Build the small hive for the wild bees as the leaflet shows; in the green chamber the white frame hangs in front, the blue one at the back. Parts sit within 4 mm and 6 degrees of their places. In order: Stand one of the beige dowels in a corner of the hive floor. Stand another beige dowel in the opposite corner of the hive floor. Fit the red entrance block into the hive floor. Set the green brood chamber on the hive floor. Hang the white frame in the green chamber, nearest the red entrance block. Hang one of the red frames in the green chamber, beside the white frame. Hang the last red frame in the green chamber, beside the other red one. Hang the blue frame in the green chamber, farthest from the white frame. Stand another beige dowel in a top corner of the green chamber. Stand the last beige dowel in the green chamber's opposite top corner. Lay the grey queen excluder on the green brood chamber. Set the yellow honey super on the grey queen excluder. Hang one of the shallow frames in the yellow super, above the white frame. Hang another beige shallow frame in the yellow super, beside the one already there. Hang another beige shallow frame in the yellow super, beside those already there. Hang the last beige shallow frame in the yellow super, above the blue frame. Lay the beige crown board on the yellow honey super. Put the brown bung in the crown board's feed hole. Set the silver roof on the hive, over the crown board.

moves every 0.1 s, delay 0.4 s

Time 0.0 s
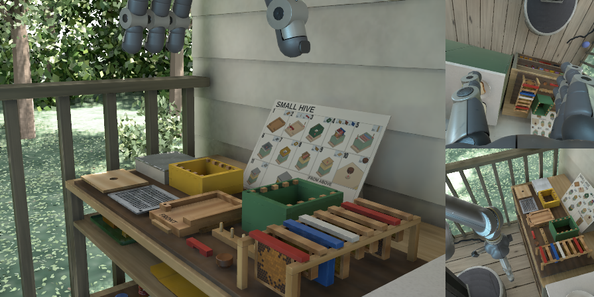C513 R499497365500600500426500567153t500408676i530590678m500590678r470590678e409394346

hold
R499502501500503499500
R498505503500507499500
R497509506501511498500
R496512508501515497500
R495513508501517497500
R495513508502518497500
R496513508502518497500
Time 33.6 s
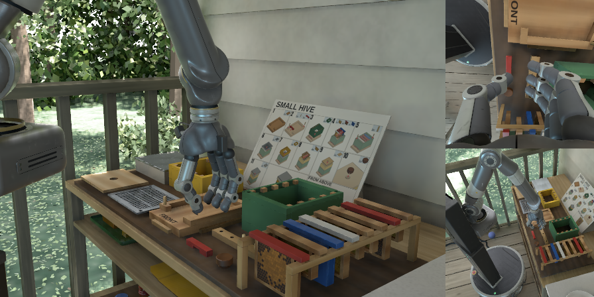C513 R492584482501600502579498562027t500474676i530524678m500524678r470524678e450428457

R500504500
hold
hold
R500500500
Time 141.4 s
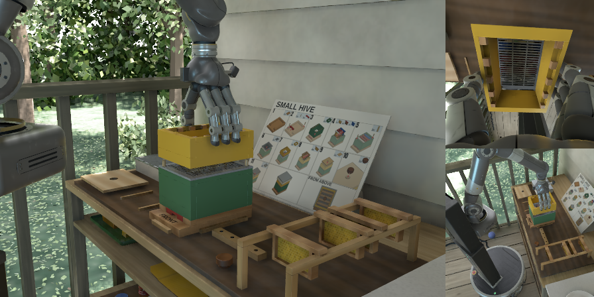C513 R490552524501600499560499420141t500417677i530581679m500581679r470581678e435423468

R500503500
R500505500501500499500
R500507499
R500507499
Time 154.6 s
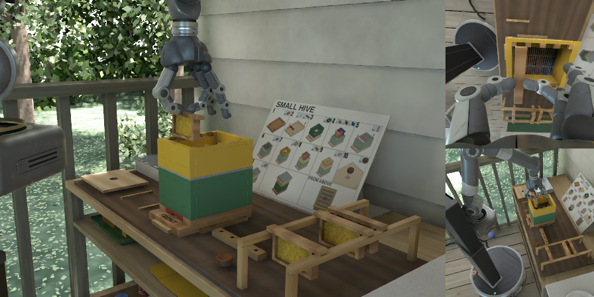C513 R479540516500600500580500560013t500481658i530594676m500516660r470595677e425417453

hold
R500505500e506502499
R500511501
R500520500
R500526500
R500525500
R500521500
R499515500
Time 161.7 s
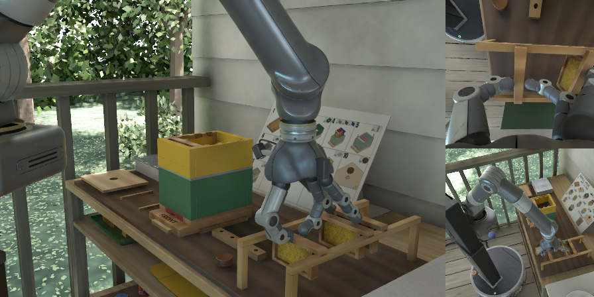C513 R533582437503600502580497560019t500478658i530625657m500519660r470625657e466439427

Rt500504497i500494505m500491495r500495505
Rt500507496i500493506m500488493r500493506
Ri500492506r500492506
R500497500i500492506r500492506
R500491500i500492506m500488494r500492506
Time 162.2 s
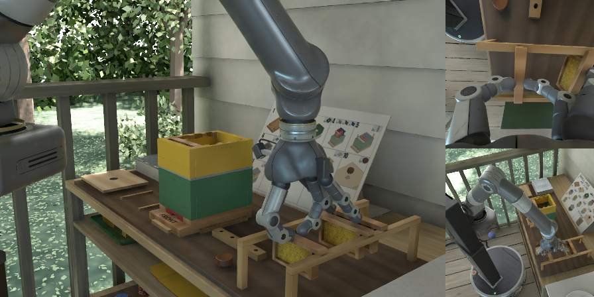C513 R533582437503600502580497560013t500480658i530624657m500516661r470624658e466439427

R499481500i500492505r500492505
R500469500i500492505r500492505
R498459504t500508496i500492505r500492505
R495453510i500492505r500492505
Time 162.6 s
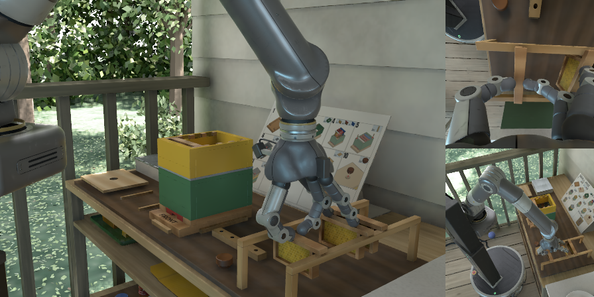C513 R533581437503600502580497560012t500480658i530616664m500516660r470616664e466438427

R490455519i500492504r500492504
R485463529i500493504
R481472537i500494503r500496502
R478481543r500496502
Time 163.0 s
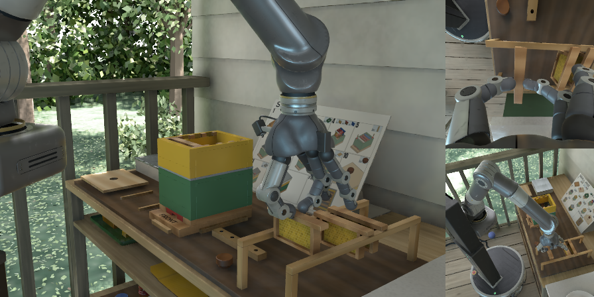C513 R533568437503600502580496560012t500480658i530606670m500516660r470606671e458432428

R477485545500500502500
R476487546
R477487546
R476487546499500501500
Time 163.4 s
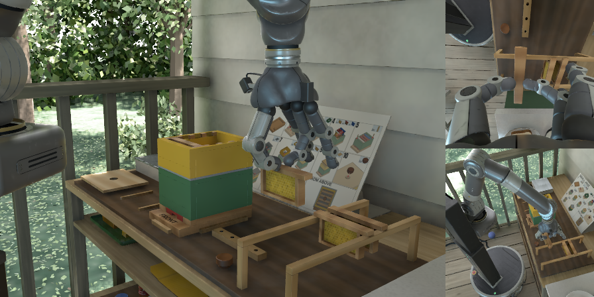C513 R526552449503600502580496560012t500480658i530597675m500516660r470598675e446424434

R476487545
R477488545
R477488545500499501500e492498507
R477487545
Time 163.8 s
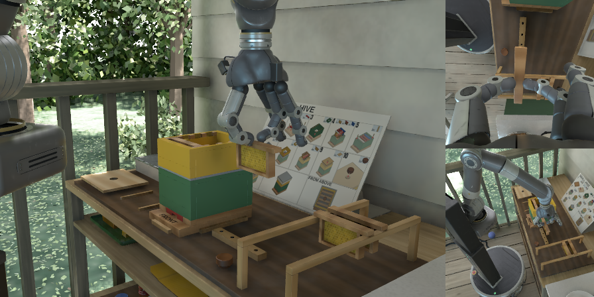C513 R515545469502600502580498560012t500480658i530595676m500516660r470595676e438420441

R477487545
R476487546500500501500
R477488544
R479490542
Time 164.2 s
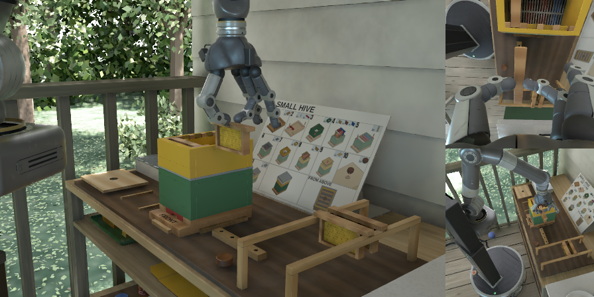C513 R504540489501600500580499560012t500481658i530595676m500516660r470595676e432418446

R482497536500499501500
R486507527
R492514516501500501500
R496515507
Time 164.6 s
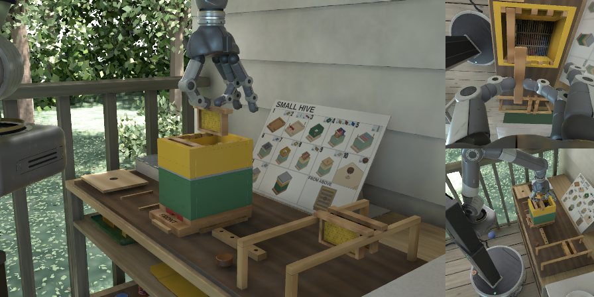C513 R494534509501600499580500560012t500481658i530595676m500516660r470595676e429418450

R498512502
R499506501
R500503500
hold
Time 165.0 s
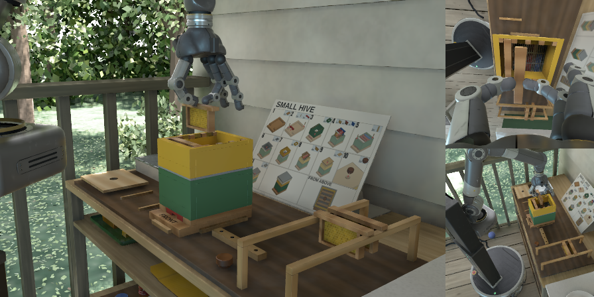C513 R487536521500600499579501561012t500481658i530595676m500516660r470595676e432419455

hold
hold
hold
hold
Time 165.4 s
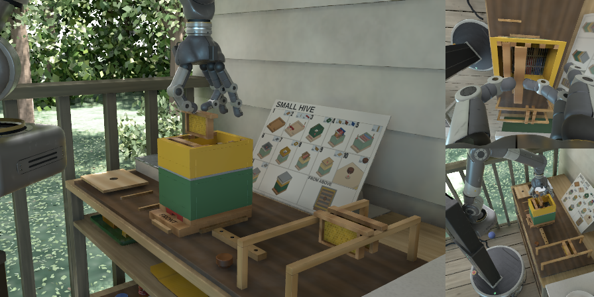C513 R487540522499600500579501561012t500480658i530595676m500516660r470595676e434420455

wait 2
Rt500508495i500508496r500508496
hold
Ri500508496r500508496
Ri500507496r500507496
Ri500507496r500507496
Ri500507495r500507495
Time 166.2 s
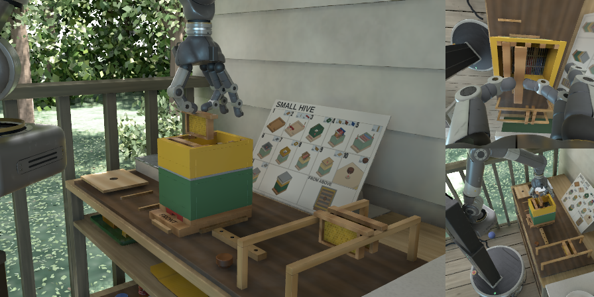C513 R487540522499600500579501561012t500480658i530599674m500516660r470599675e434420455

Ri500507495r500507495
Ri500507495r500507495
hold
hold
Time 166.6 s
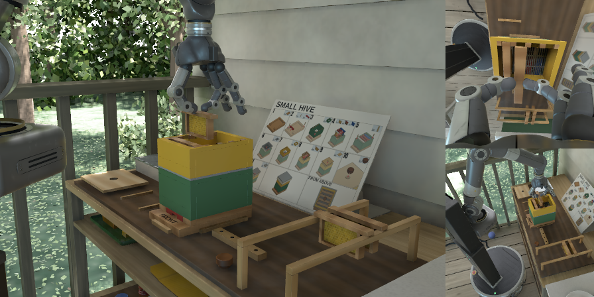C513 R487540522499600500579501561012t500480658i530608670m500516660r470607670e434420455

R500504500
R500510501499501500500
R500520501
R500527500500500500500
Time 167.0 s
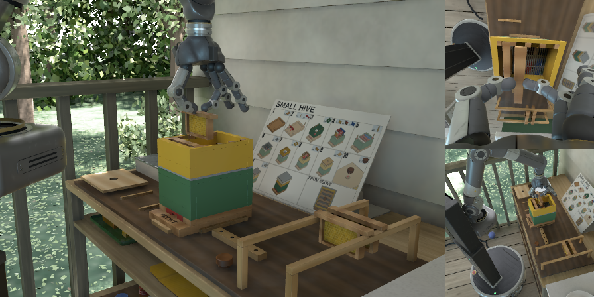C513 R487540522499600500579501561012t500481658i530615664m500516660r470615665e434420455

R500525499
R500520499
R499515500e510505501
R500511501
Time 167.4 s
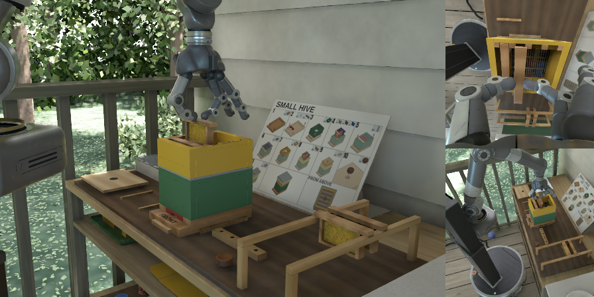C513 R486546522499600499580501560012t500481658i530616664m500516660r470615664e437421457

R500507500
R500504500
hold
hold
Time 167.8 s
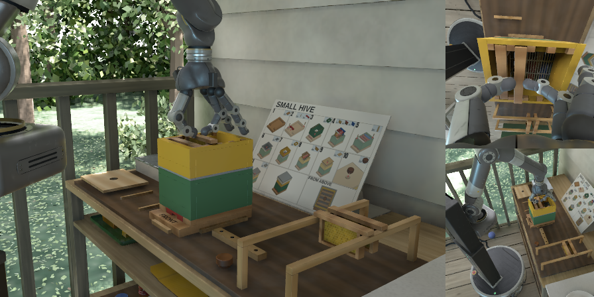C513 R486555522499600499580501560012t500481658i530616664m500516660r470615664e442424459

hold
hold
Rt500504497i500503497m500494497r500503497
Rt500501500i500499500m500499500r500499500
R500499499t500498500i500500501m500501500r500499501
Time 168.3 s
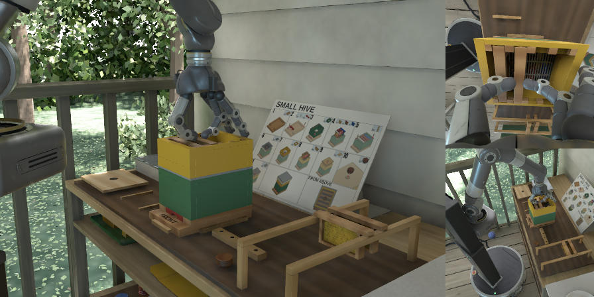C513 R487556522500600499580501560012t500481658i530616664m500516660r470616664e443425459

R500499500t500497500i500499501m500503500r500499501
Rt500496500m500504500
Rt500498500i500501499m500503500
Rt500499500i500502499
hold
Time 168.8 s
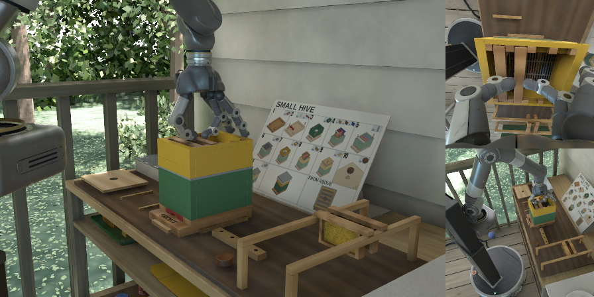C513 R487556522499600499580501560013t500480658i530618663m500516660r470617663e443425459

Ri500505495
Ri500502498
Ri500499500
hold
